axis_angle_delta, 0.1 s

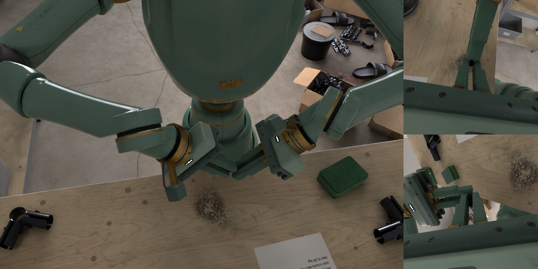R 454 -78 151, 0 70 -71, 6 -71 -70, 9. L 453 -54 136, 1 -75 -66, -100 -1 -1, 9. Camera 832 -185 759, -61 10 -79, 16 99 -1

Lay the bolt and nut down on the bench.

right position: 0.0 0.0 0.0; rotation: 0.00 -0.68 0.73 12.4; gripper: 0.0
left position: 0.0 0.0 0.0; rotation: 0.17 -0.65 0.75 0.2; gripper: 0.0
